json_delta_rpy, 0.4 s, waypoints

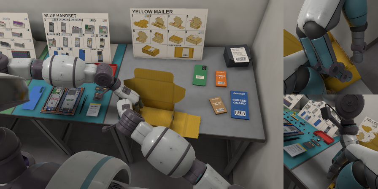R 504 -28 79, 12 15 -98, 90 40 17, 21, tips 21 36 153, 30 80 155, 6 75 150. L 581 -29 28, -1 3 -100, -5 100 3, 5, tips 21 -46 152, 29 -71 154, 6 -72 153. Base. Camera 22 -358 986, 55 25 -79, 29 -95 -10

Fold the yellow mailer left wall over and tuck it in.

{"right": {"position": {"x": -2.5, "y": -1.4, "z": -19.4}, "rotation": {"roll": 0.0, "pitch": 3.2, "yaw": -0.3}, "grip": 0.24, "thumb": {"thumb_x": 0.1, "thumb_y": -0.1, "thumb_z": 0.0}, "index": {"index_x": 0.0, "index_y": 0.2, "index_z": -0.3}, "middle": {"middle_x": -0.9, "middle_y": 14.5, "middle_z": 11.6}}, "left": {"position": {"x": 0.4, "y": 1.3, "z": -3.6}, "rotation": {"roll": 0.1, "pitch": -0.5, "yaw": 0.0}, "grip": 0.00, "thumb": {"thumb_x": 1.0, "thumb_y": -4.1, "thumb_z": -1.8}, "index": {"index_x": 0.0, "index_y": 4.0, "index_z": -1.2}, "middle": {"middle_x": 0.0, "middle_y": 2.6, "middle_z": -1.1}}, "base": {"forward": -0.2, "left": 0.1, "turn_left": 0.0}}
